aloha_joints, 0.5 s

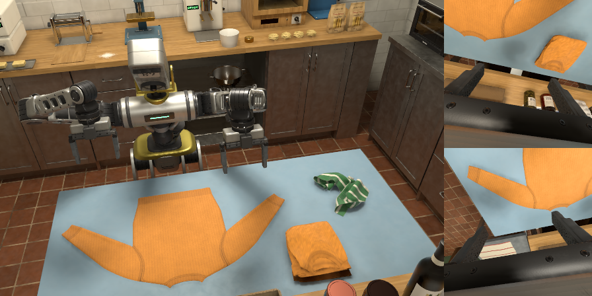R joints 132 43 -91 93 -68 106 -127, 425 -199 1182, 25 0 -97, 0 100 0, 110. L joints 119 27 -85 52 -87 108 -154, 565 240 1182, 24 0 -97, -1 100 0, 110. Torso joints 346. Base. Camera 1404 33 1932, -78 13 -62, 18 98 -2
[2.084, 0.472, -1.480, 0.900, -1.516, 1.886, -2.686, 1.00, 2.310, 0.746, -1.595, 1.630, -1.183, 1.851, -2.208, 1.00, 0.346, 0.000, 0.000, 0.000]

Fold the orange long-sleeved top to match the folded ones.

[2.085, 0.475, -1.479, 0.906, -1.515, 1.887, -2.683, 1.00, 2.312, 0.747, -1.594, 1.632, -1.182, 1.852, -2.207, 1.00, 0.346, 0.049, 0.000, 0.000]
